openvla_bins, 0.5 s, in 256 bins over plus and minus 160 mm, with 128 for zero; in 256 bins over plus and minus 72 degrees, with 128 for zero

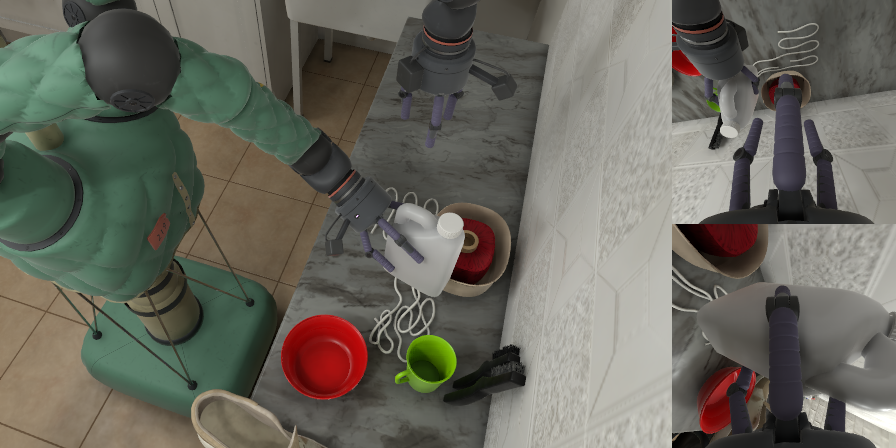R 130 49 876, 71 69 15, 64 -55 -54, 91. L 143 -158 808, 0 55 84, 1 -84 55, 64. Camera 942, 0 -55 -84

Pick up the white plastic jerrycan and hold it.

93 105 141 128 121 117 131 111 176 110 128 145 154 137
